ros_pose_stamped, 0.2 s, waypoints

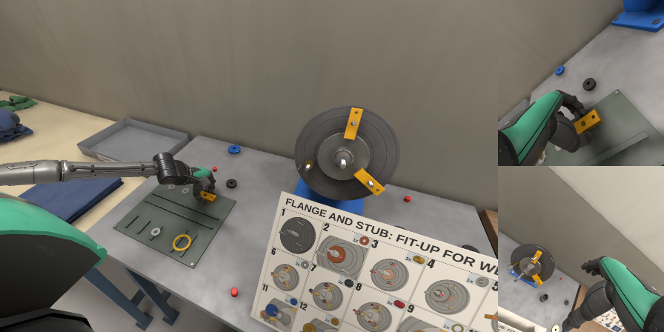R 474 -151 594, 0 0 -100, 100 0 0, 96, tips 15 -12 123, 21 106 124, 4 106 125, -13 107 122, -28 104 102. L 466 390 19, 0 0 -100, -100 -3 0, 32, tips 15 -23 124, 24 -71 125, 7 -70 125, -10 -40 66, -21 -39 59. Base. Head 26 39. Camera 89 37 566, 68 33 -65, 43 -90 -1
right_pose: {position: {x: 0.4737, y: -0.1510, z: 0.5938}, orientation: {x: -0.707, y: -0.707, z: 0.000, w: 0.000}}
right_gripper: {position: 0.0960}
right_thumb: {thumb_x: 0.0149, thumb_y: -0.0120, thumb_z: 0.1231}
right_index: {index_x: 0.0211, index_y: 0.1056, index_z: 0.1242}
right_middle: {middle_x: 0.0039, middle_y: 0.1063, middle_z: 0.1253}
right_ring: {ring_x: -0.0125, ring_y: 0.1067, ring_z: 0.1216}
right_little: {little_x: -0.0281, little_y: 0.1044, little_z: 0.1022}
left_pose: {position: {x: 0.4661, y: 0.3904, z: 0.0193}, orientation: {x: 0.716, y: -0.698, z: 0.001, w: 0.002}}
left_gripper: {position: 0.0322}
left_thumb: {thumb_x: 0.0154, thumb_y: -0.0229, thumb_z: 0.1244}
left_index: {index_x: 0.0239, index_y: -0.0708, index_z: 0.1251}
left_middle: {middle_x: 0.0065, middle_y: -0.0695, middle_z: 0.1251}
left_ring: {ring_x: -0.0096, ring_y: -0.0399, ring_z: 0.0657}
left_little: {little_x: -0.0210, little_y: -0.0394, little_z: 0.0594}
base: {forward: 0.0000, left: 0.0000, turn_left: 0.000}
head: {pan: 0.447, tilt: 0.684}

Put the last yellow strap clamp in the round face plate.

right_pose: {position: {x: 0.4735, y: -0.1512, z: 0.5939}, orientation: {x: -0.707, y: -0.707, z: 0.000, w: 0.000}}
left_pose: {position: {x: 0.4663, y: 0.3905, z: 0.0139}, orientation: {x: 0.716, y: -0.698, z: 0.002, w: 0.000}}
left_gripper: {position: 0.0245}
left_thumb: {thumb_x: 0.0154, thumb_y: -0.0269, thumb_z: 0.1244}
left_index: {index_x: 0.0239, index_y: -0.0668, index_z: 0.1251}
left_middle: {middle_x: 0.0065, middle_y: -0.0645, middle_z: 0.1251}
left_little: {little_x: -0.0216, little_y: -0.0394, little_z: 0.0596}
